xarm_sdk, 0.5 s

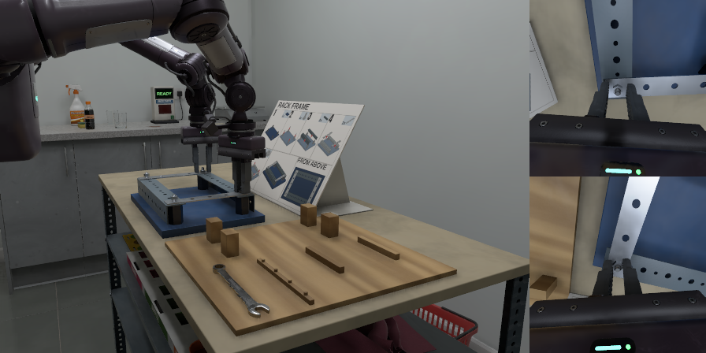R 546 -3 79, 0 0 -100, -34 94 0, 14. L 546 277 79, 0 0 -100, -99 14 0, 24. Base. Camera 149 -899 309, 44 87 -20, 89 -45 -1
right.set_servo_cartesian([545.6, -2.5, 79.3, -179.7, -0.1, -160.0])
right.set_gripper_position(105)
left.set_servo_cartesian([546.0, 277.2, 79.3, 180.0, -0.1, -98.2])
left.set_gripper_position(186)
base.move(0.0, 0.0, 0.0)

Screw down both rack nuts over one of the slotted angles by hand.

right.set_servo_cartesian([545.2, -2.7, 79.4, -179.8, -0.2, -160.0])
right.set_gripper_position(182)
left.set_servo_cartesian([545.4, 277.1, 79.1, 180.0, -0.2, -98.2])
